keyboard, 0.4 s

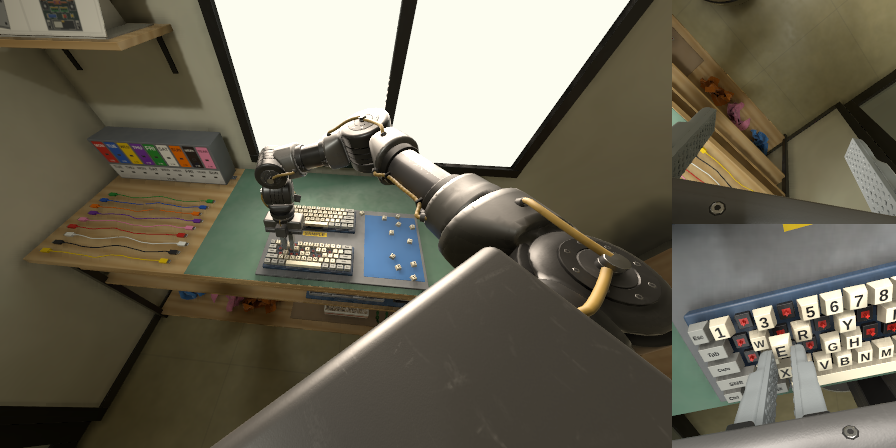R -155 609 421, -1 99 -15, 99 0 -10, 13. L -584 262 2, 0 100 0, -84 0 -54, 110. Head -33 50. Camera 1457, 0 77 64, 100 0 0

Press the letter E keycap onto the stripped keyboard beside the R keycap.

R> a1 f2 x10
